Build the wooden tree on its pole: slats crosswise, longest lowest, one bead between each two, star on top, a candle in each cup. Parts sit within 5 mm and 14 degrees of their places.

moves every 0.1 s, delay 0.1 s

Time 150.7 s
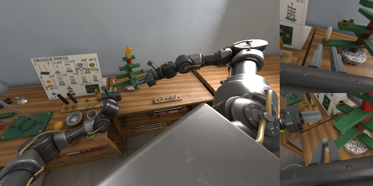C550 R493610371416553507509500600011e609550352 L453622368484531594599500517020e403607273

R496505504
R499505502
R500504500
R500505499
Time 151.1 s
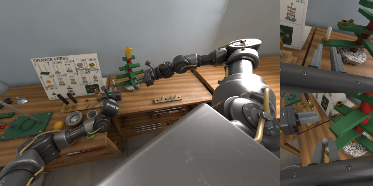C550 R492612372416553508509500600011e607551353 L453622369484531594599500517020e403607273

R500507499
R500510499
R500511499
R500510499
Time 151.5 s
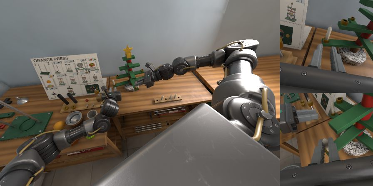C550 R492615371416553508509500600011e607552353 L453622369484531594599500517020e403607273

R500510500
R500510500
R501509500
R501508500
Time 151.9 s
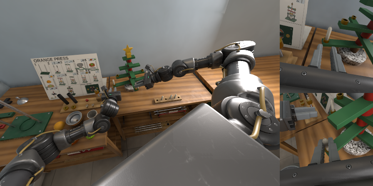C550 R492618372415552508509500600011e606554354 L453622369484531594599500517020e403607273

hold
hold
hold
R501499500
R501493500
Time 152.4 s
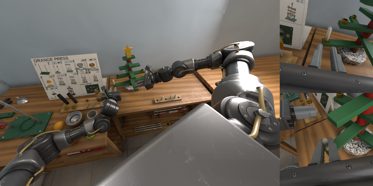C550 R492618372415552508509499600011e606554354 L453622369484531594599500517020e403607273

R501489500
R501488500500500500510
R500492500500500500509
hold
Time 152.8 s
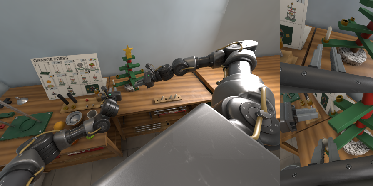C550 R492615372416553508509500600019e607552353 L453622369484531594599500517020e403607273

hold
R501499500
R511493499
R524488498500500501500
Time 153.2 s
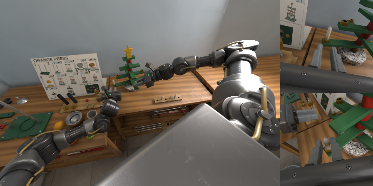C550 R492614372416553508509500600020e609552352 L453622368484531594599500517020e403607273

R540492496500498503500
R551501494500496506503
R559510494500494508500
R562514494500493510500
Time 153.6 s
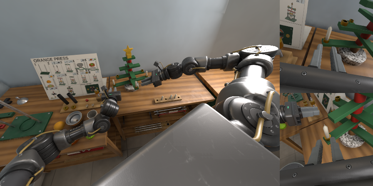C550 R509612370413549505506501600020e624555338 L453622369484531594599500517020e403607273

R563516493500492511500
R563518492500492511500
R563517492500492510500
R563517493499493510500e508496487
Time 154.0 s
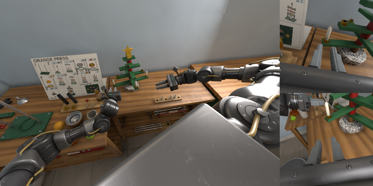C550 R534619367407535496495500600023e634557324 L453622369484531594599500517020e403607273

R563516493499493510500e502495497
R558515494499493510500e497498507
R547513495499494508500e492504514
R533510496499495505500
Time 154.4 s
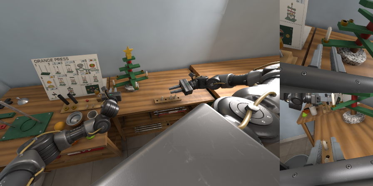C550 R558625365403523487486500599023e633557324 L453623369484531594599500517020e403608273

R516505496
R504501498499499501500
hold
hold
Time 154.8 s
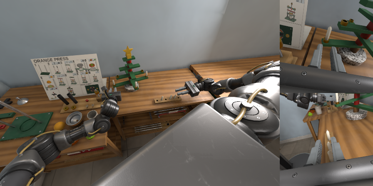C550 R565627364403519483483500599023e632558327 L453623369484531594599500517020e403607273

hold
hold
R500509502
R500519503
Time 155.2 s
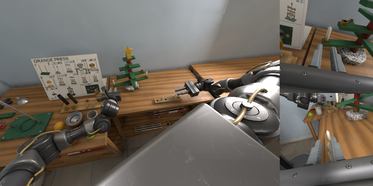C550 R565628364403519484484500599023e631559329 L453622369484531594599500517020e403607273

R499525501
R498526499
R499520498
R499514497501500501484e495519500
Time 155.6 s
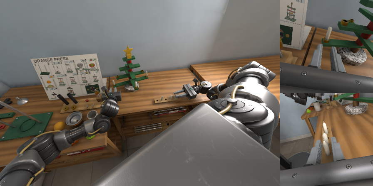C550 R565638364403519483483501599023e622571337 L453623368484531594599500517020e403607272

R499507499e498508498
R500503500500500500500
hold
R500499500
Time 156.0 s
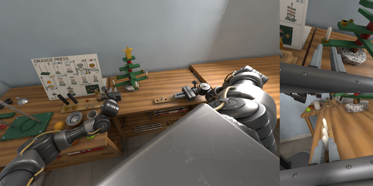C550 R565640364403519483483500599011e621574337 L453623369484531594599500517020e403607273

R500490501
R499479502500500500496e515469491
R494475507e516469489
R487478514e510479492
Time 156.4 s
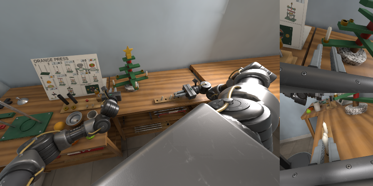C550 R564633365403519483483500599011e626565335 L453623369484531594599500517020e403607273

R477483529e500492501
R469484541e492499511
R464484547
R463482549
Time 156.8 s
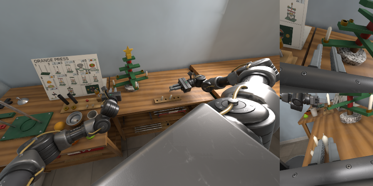C550 R553627379403519483483500598011e623564338 L453623368484531594599500517020e403607273

R462482549
R462482549
R460483548
R459484547
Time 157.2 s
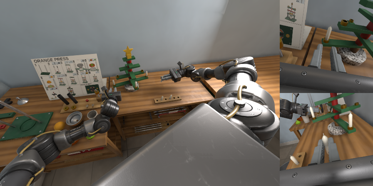C550 R538620399403519483482501598011e612568348 L453623368484531594599500517020e403607273

R455484544
R452485541
R449487537
R447489533
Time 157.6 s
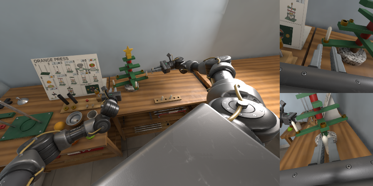C550 R519614415403519483482501598011e594572359 L453623368484531594599500517020e403607273

R444490528
R445492523
R455494516
R468496511
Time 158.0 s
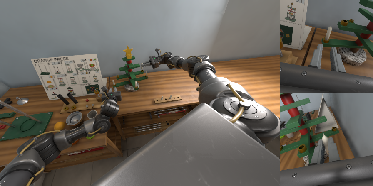C550 R497610425403519483483501598011e575575365 L453623368484531594599500517020e404607273

R483499506
hold
hold
hold
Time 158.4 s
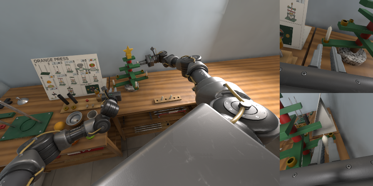C550 R494610427403519483483500599011e570576366 L453623369484531594599500517020e403607273

R500500499
R496500499
R487500500
R476500500500501500500
R468500501
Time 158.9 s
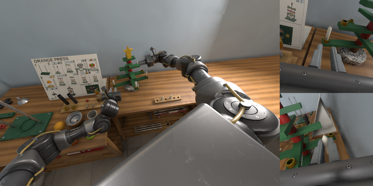C550 R491610427403519483483500599011e567576367 L453623369484531594599500517020e403607273

R466500501
R467500500
R469500499
R472499497
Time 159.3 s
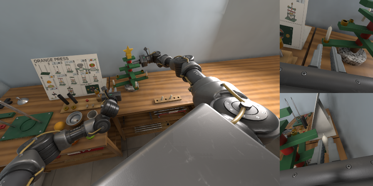C550 R478610427403519484484500599011e558576368 L453623368484531594599500517020e403607273

R476500496
R484503496500499500500
R491505497
R496506499
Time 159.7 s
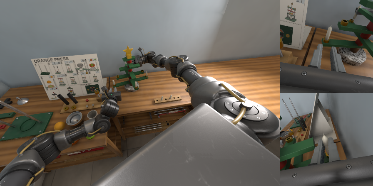C550 R469611425403519483483500599011e553577368 L453623369484531594599500517020e403607273

R499505500
R500505500
R501505500
R502506500
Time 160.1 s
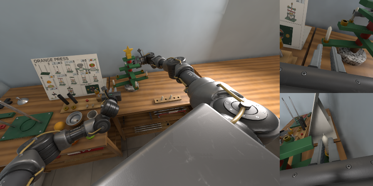C550 R469613425403519483483500599011e551579367 L453623369484531594599500517020e403607273

R502506501
hold
hold
hold
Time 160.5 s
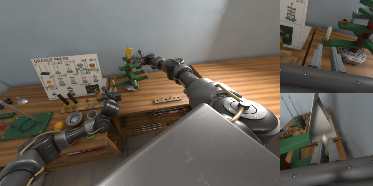C550 R469615426403519483483500599011e550580367 L453623369484531594599500517020e403607273

R501504500
R501509500
R500512500
R500511500
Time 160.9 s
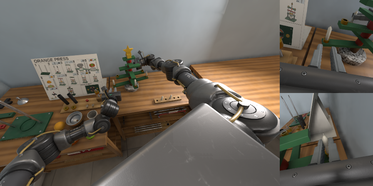C550 R469617426403519483483500599011e548583366 L453623369484531594599500517020e403607273

R500509500
R500507500501500499500
hold
hold
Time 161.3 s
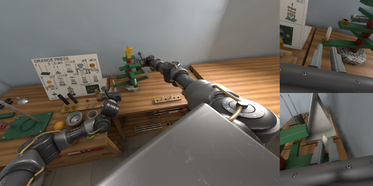C550 R469618426403519483483500599011e546584366 L453622369484531594599500517020e403607273

hold
R501499501
R501493501
R501489500
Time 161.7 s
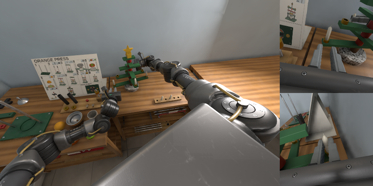C550 R469618426403519483483500599011e547583366 L453623369484531594599500517020e403607273

R501488500500500500510
R501492499500500500509
hold
hold
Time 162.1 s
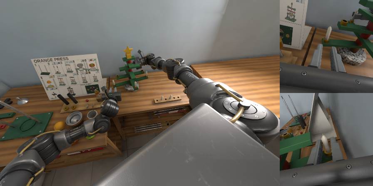C550 R470614425403519483483500599020e551580367 L453623369484531594599500517020e403607273

R502499500
R513497502
R527493503500500499508
R540485499501500497500
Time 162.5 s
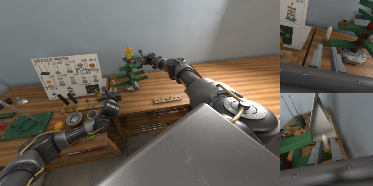C550 R476613426403520483483500599020e555579367 L453623368484531594599500517020e404607273

R549477492501500495500
R555471485501500493500
R558471479501500491500
R558477473502500490500
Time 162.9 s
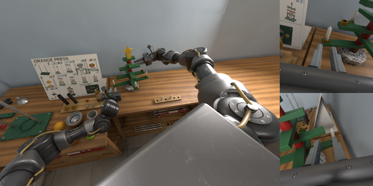C550 R495603421405528484484500599028e580560366 L453623369484531594599500517020e403607273

R558486468502500489500e562452476
R556498462502500488500e560467470
R554508456501499488500e557482466
R549518453501499488500e549497466
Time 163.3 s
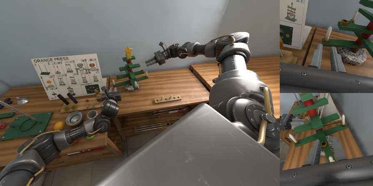C550 R519602405411544486485500599028e604546355 L453622369484531594599500517020e403607273

R545526451501499489500e545510465
R542529451502498489500e541517466
R542530452502498489500
R543529452502499488500
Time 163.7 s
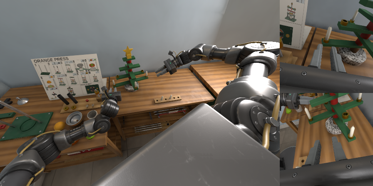C550 R534612388418555487484500599028e621552341 L453623368484531594599500517020e403607273

R542529452502499488500
R541529452502499489500
R539528455501499490500
R532522464501500492500
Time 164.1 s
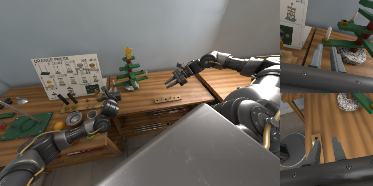C550 R550623369426567488484499599028e633558325 L453622369484531594599500517020e403607273

R523516474501500494500
R512508487500499496500
hold
hold
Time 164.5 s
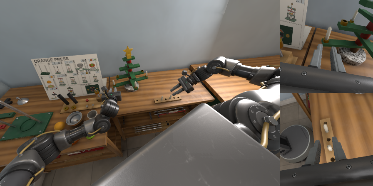C550 R556628363430571488483500599028e637560318 L453623368484531594599500517020e403607273

R499500500500500500500
hold
hold
R500510501
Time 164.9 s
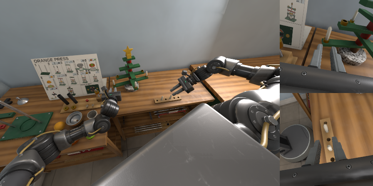C550 R556628363430571488483500599028e637560318 L453622369484531594599500517020e403607273

R500520501
R500526501
R500526500
R500520500
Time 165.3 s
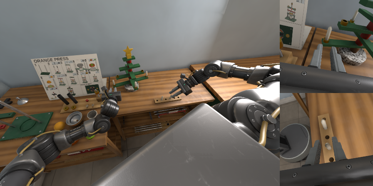C550 R556637363430571488483500599028e635559321 L453623368484531594599500517020e403607273

R500513500500500500479
R500506500
hold
hold
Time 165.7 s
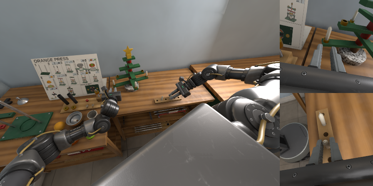C550 R556640363430571488483500599011e634559323 L453623369484531594599500517020e403607273

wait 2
R500498500500500500496
R500487500
R498476501
R489471508
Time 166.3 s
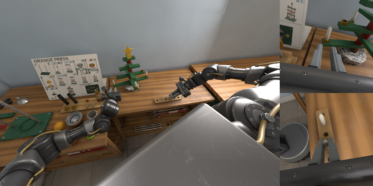C550 R556637363430571488483500599011e635559321 L453623368484531594599500517020e403607273

R478473517500500500500
R465473528
R457471535
R453469539
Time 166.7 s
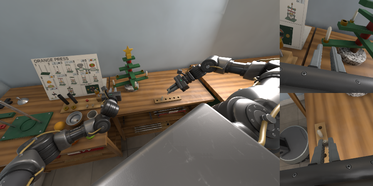C550 R547626371430571488483500599011e629555331 L453623369484531594599500517020e403607273

R452468539
R453468538
R453468538
R454469537
